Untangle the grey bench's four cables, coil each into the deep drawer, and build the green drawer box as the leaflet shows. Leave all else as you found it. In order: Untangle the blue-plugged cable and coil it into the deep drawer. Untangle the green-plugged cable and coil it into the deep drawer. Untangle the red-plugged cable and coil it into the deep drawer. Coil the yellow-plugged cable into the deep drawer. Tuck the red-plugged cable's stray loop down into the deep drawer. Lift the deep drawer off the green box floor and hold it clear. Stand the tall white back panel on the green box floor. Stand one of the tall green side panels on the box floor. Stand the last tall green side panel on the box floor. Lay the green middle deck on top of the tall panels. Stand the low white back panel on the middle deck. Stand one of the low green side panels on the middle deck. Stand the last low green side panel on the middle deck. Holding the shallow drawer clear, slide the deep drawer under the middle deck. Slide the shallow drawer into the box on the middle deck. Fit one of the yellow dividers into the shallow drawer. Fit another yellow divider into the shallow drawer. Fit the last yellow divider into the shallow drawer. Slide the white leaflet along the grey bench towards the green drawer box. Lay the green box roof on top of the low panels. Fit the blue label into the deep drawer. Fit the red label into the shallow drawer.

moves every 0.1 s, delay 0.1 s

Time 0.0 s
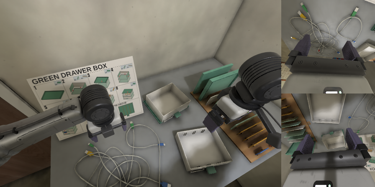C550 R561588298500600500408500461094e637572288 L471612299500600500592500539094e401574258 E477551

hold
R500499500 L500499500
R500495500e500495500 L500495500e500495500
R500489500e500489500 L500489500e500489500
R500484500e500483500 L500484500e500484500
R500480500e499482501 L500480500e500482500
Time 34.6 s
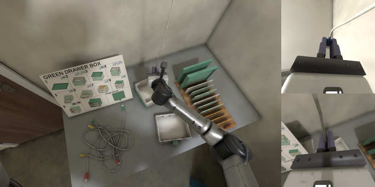C566 R519646350489532594599500511004e583630249 L516405342555433550454525585014e448497283 E517566

R508525508 L507512510
R509526507 L507513510499500501500
R509527506 L506512510
R508527505 L505508508500500500500
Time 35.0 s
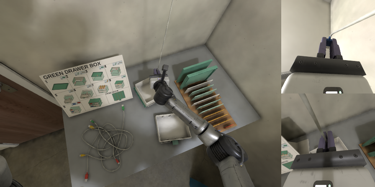C566 R522656353489531594599500511004e580633248 L519412347557436551453526584014e449500287 E517566

R506524504 L504504506
R504517501 L502499503500500499500
L501496501
hold
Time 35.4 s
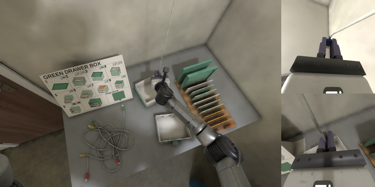C566 R524662355489531594599500511004e578635247 L520415349558437552453526584014e449503289 E517566

hold
R501507499500500500521
hold
hold
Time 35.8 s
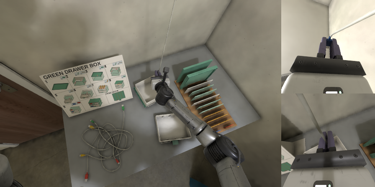C566 R524662355489531594599501512004e578635247 L521415349558437552453526584014e449502289 E517566

R501506499
hold
hold
hold
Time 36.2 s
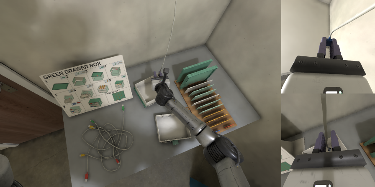C566 R525663355489532594599500511023e578636246 L520413348557436551453526584014e450502288 E517566

hold
R500499500500500500520
R500490500 L500502501
R500476500 L500503500
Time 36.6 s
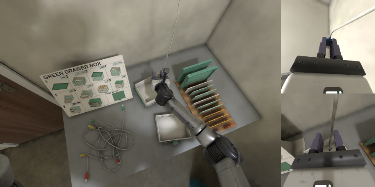C566 R524663355489532594599501511038e578636246 L520414349557436552453526584014e451502289 E517566

R500462500 L500503500
R500454500
R500456500
R500464500
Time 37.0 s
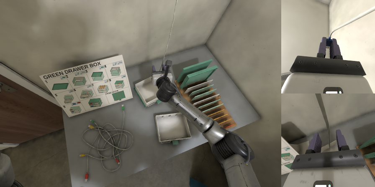C566 R525646354489531594599500511045e584630250 L521415349557436552453527584014e450503290 E517566

R500477500
R500490500
hold
R500500500500500500460
